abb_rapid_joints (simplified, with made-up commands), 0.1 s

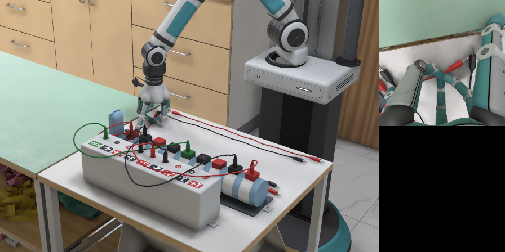R joints 34 32 112 0 37 -150, 469 -275 2, 0 -1 -100, -44 90 0, 0, tips 0 -9 135, 110 -36 132, 6 5 136, -6 4 135, -112 -37 130. Torso joints 608. Base. Camera 1972 957 1006, -72 -52 -46, -59 81 1
MoveAbsJ [33.8,31.7,111.6,-0.4,36.6,-149.9], v10, fine, tool0;
g_MoveTo 0.0;
Set_thumb [0.0,-9.0,134.7];
Set_index [109.6,-35.5,132.2];
Set_middle [5.6,4.8,135.5];
Set_ring [-5.8,4.2,135.3];
Set_little [-111.9,-36.7,129.9];
Set_torso [608.0];
Set_base [0.0,0.0,0.0];

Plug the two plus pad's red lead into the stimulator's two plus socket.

MoveAbsJ [33.8,31.8,111.6,-0.5,36.4,-149.8], v10, fine, tool0;
g_MoveTo 0.4;
Set_thumb [0.0,-0.4,127.9];
Set_index [103.6,-33.5,137.3];
Set_middle [-0.6,-1.4,129.8];
Set_ring [1.0,-1.5,130.4];
Set_little [-106.6,-35.0,134.2];
Set_base [0.0,-0.1,0.0];
